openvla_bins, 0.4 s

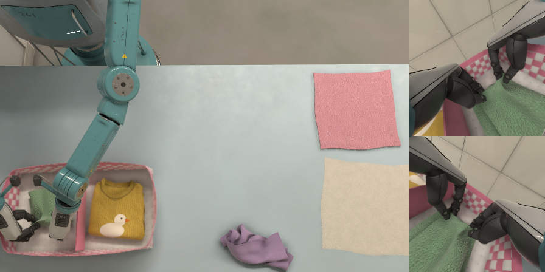R -493 258 1200, 30 18 94, 16 96 -24, 2, tips 16 35 124, 22 51 126, 5 53 124. L -420 256 1200, -30 19 94, 11 -97 23, 3, tips 16 -33 125, 22 -51 126, 5 -52 124. Base. Camera 2042, 0 -23 -97

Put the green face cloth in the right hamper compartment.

128 129 127 128 128 128 105 125 90 138 130 165 136 128 151 131 128 129 128 128 128 128 99 125 165 139 130 91 137 127 106 132 128 128 128
